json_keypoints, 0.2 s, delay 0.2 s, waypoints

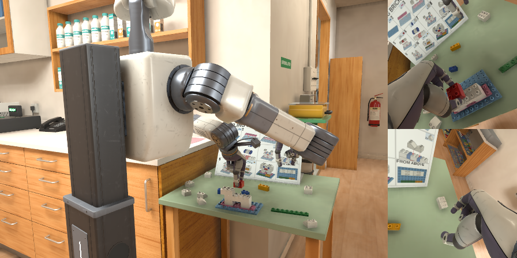R 619 -181 142, 0 0 -100, 87 -49 0, 28, tips 15 17 124, 15 76 125, 7 44 74, -10 40 66, -21 39 60. L 398 -96 103, 0 0 -100, -97 -25 0, 14, tips 16 -27 124, 15 -66 125, 6 -44 63, -10 -42 56, -22 -41 51. Base. Camera -473 -663 447, 74 66 -14, 67 -74 -3
{"right": {"points": [619.8, -180.9, 262.3, 598.3, -169.4, 142.3, 640.4, -192.7, 142.2], "thumb": [15.3, 16.9, 124.0], "index": [14.7, 76.3, 125.2], "middle": [6.6, 43.7, 73.7], "ring": [-9.6, 40.2, 65.8], "little": [-21.4, 39.3, 59.6]}, "left": {"points": [397.8, -96.6, 223.4, 381.3, -100.5, 103.4, 413.9, -92.1, 103.4], "thumb": [15.6, -26.6, 123.8], "index": [14.9, -66.0, 124.7], "middle": [6.5, -44.5, 63.3], "ring": [-10.3, -41.6, 56.2], "little": [-21.8, -41.4, 51.2]}, "base": [0.0, 0.0, 0.000]}

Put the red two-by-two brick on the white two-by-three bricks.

{"right": {"points": [619.1, -179.6, 262.4, 597.4, -168.0, 142.4, 640.0, -191.6, 142.3], "thumb": [15.2, 17.1, 124.0], "index": [14.8, 77.0, 125.2], "middle": [6.6, 43.7, 73.8], "ring": [-9.7, 40.0, 65.7], "little": [-21.1, 39.4, 59.0]}, "left": {"points": [396.4, -97.1, 197.4, 386.4, -100.1, 77.4, 405.8, -95.1, 77.4], "thumb": [20.5, -68.0, 103.9], "index": [23.3, -25.4, 102.8], "middle": [6.5, -45.3, 62.4], "ring": [-10.4, -42.6, 55.8], "little": [-21.1, -40.7, 52.2]}, "base": [-0.4, -0.3, 0.001]}
